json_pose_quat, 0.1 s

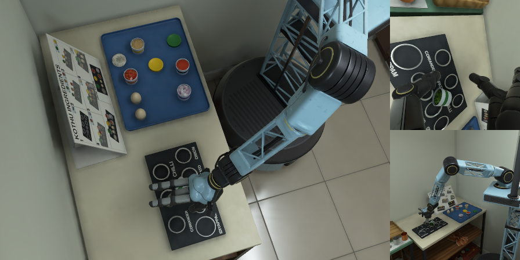R 795 274 127, 57 -12 -81, 64 -56 53, 67, tips 0 -46 176, 30 126 155, 0 44 178, -30 125 157. Camera 1029 518 1702, -25 -26 -93, -81 59 6
{"arm": {"position": [0.795, 0.274, 0.127], "rotation": [0.190, 0.850, 0.428, 0.241], "gripper": 0.067, "thumb": [0.000, -0.046, 0.176], "index": [0.030, 0.126, 0.155], "middle": [0.000, 0.044, 0.178], "ring": [-0.030, 0.125, 0.157]}}

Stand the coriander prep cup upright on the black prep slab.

{"arm": {"position": [0.788, 0.269, 0.132], "rotation": [0.226, 0.824, 0.482, 0.193], "gripper": 0.068, "thumb": [0.000, -0.047, 0.176], "index": [0.030, 0.126, 0.156], "ring": [-0.030, 0.128, 0.154]}}
